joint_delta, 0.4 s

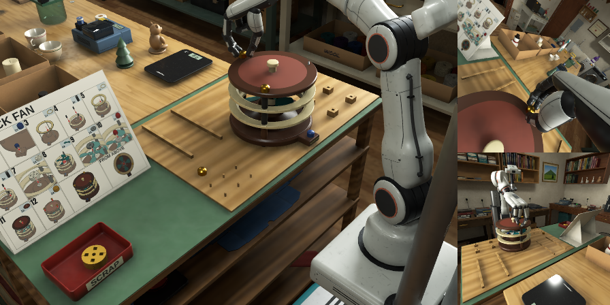R joints 19 13 75 5 77 -69, 676 -98 222, 0 0 -100, 92 40 0, 16, tips 21 48 176, 34 86 178, 9 85 178, -15 61 79, -31 59 72. Torso joints 305. Base. Camera -240 860 883, 56 -54 -62, -71 -70 -3

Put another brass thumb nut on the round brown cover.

R500497508504490499485t500509497i499497499m500494498r500501500l501500501 B500500500
